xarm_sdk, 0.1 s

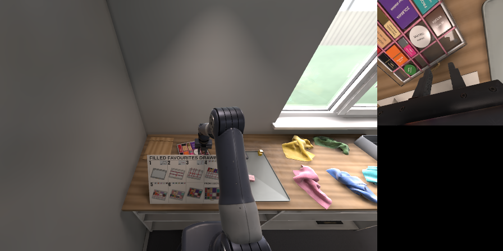R 584 50 107, 0 0 -100, -7 -100 0, 35. Base. Camera 27 153 825, 77 -1 -64, -1 -100 0
arm.set_servo_cartesian([583.5, 50.0, 107.0, -179.8, 0.1, -3.9])
arm.set_gripper_position(270)
base.move(0.0, 0.0, 0.0)

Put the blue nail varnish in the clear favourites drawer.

arm.set_servo_cartesian([585.0, -8.6, 113.7, -179.9, 0.1, -14.9])
base.move(-0.1, -0.2, 0.0)
